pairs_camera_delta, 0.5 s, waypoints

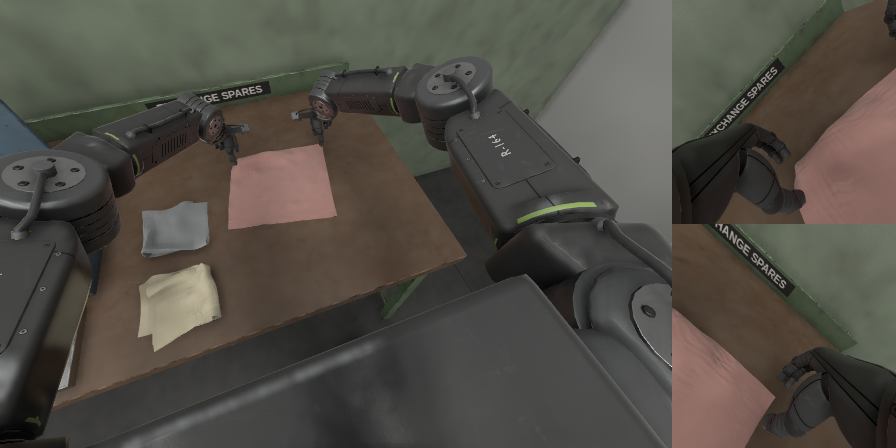R -50 -257 747, 2 57 82, -25 -79 56, 41, tips 12 13 105, 20 66 106, 5 66 105, -9 34 56, -18 33 50. L -282 -191 701, 1 57 82, 25 79 -56, 41, tips 13 -13 104, 20 -66 105, 5 -66 105, -8 -34 55, -18 -33 50. Base. Head -20 58. Camera 545, 0 -53 -85

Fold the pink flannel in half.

R: position x=-11 y=+82 z=-60 rotation rx=+3.3 ry=+1.8 rz=+4.5 grip=+1 thumb thumb_x=+0 thumb_y=-1 thumb_z=+0 index index_x=+0 index_y=+0 index_z=+0 middle middle_x=+0 middle_y=+0 middle_z=+0 ring ring_x=+0 ring_y=+0 ring_z=+0 little little_x=+1 little_y=-1 little_z=-1 | L: position x=+22 y=+53 z=-31 rotation rx=+3.2 ry=+1.9 rz=+4.2 grip=+1 thumb thumb_x=+0 thumb_y=+0 thumb_z=+0 index index_x=+0 index_y=-1 index_z=+1 middle middle_x=+0 middle_y=+0 middle_z=+0 ring ring_x=+0 ring_y=+0 ring_z=+0 little little_x=+1 little_y=+0 little_z=-1 | base forward=+0 left=+0 turn_left=+0.0
